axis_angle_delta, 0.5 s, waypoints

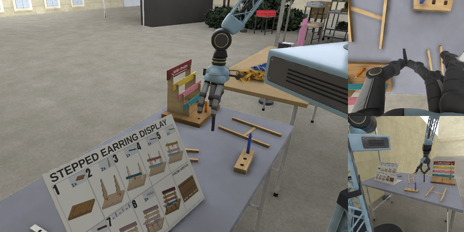R 629 47 181, -5 4 -100, -59 81 6, 1, tips 0 -14 175, 30 95 176, 0 11 177, -30 94 176. Base. Camera -296 690 662, 81 -39 -44, -43 -90 1

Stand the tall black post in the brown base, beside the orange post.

position: 13.7 -0.8 -0.1; rotation: -0.21 -0.42 -0.88 0.9; gripper: 0.0; thumb: 0.0 2.0 -1.0; index: 0.0 0.0 0.0; middle: 0.0 -3.1 -1.7; ring: 0.0 0.0 0.0
base: 0.0 0.0 0.0
